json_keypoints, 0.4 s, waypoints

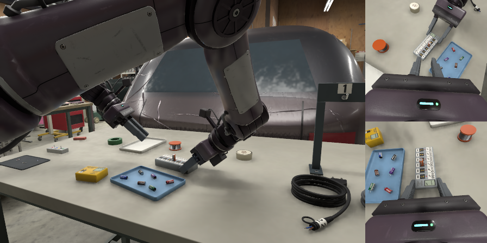R 585 -282 19, 19 72 -67, 97 -25 0, 55. L 572 -133 105, 22 -66 -71, -95 -31 0, 26. Camera -19 -510 275, 91 37 -19, 37 -93 -3
{"right": {"points": [561.9, -368.5, 99.6, 548.7, -272.7, 19.2, 620.9, -291.6, 19.5]}, "left": {"points": [546.1, -53.5, 190.7, 550.2, -140.6, 105.0, 594.1, -126.1, 104.9]}}

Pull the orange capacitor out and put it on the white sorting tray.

{"right": {"points": [562.3, -369.0, 98.4, 553.9, -274.5, 18.1, 616.4, -291.0, 18.2]}, "left": {"points": [531.4, -141.2, 158.2, 561.0, -224.3, 73.6, 598.9, -197.9, 73.5]}}
